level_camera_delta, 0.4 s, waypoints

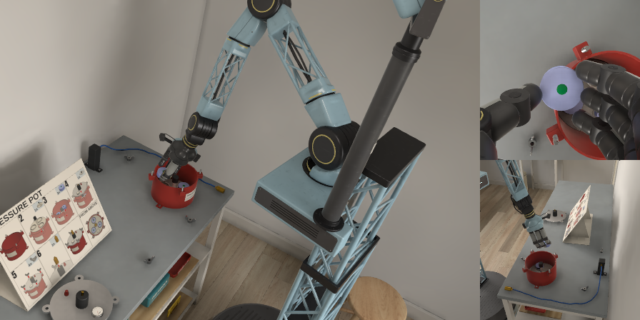R -13 1170 1472, -34 93 15, 18 -9 98, 40, tips 0 -31 176, 30 24 177, 0 32 179, -30 26 178. Camera 1355, 13 58 80, 97 -23 0

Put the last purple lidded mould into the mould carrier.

R507514594503519503485t500505499i500500500m500493499r500500500
